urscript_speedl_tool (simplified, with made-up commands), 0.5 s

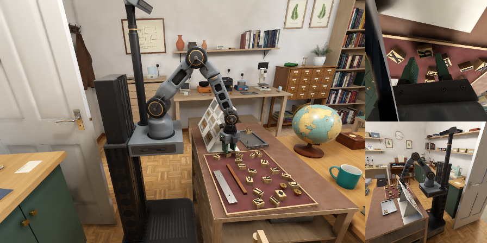R 238 513 838, 1 100 0, 91 -1 41, 40. Base. Camera 574, -1 38 93, 100 3 0

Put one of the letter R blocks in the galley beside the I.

speedl(in_tool([0.003, -0.001, 0.031, 0.00, 0.00, 0.00]), a=5)
rq_move(146)
set_base([0.000, 0.000, 0.000])
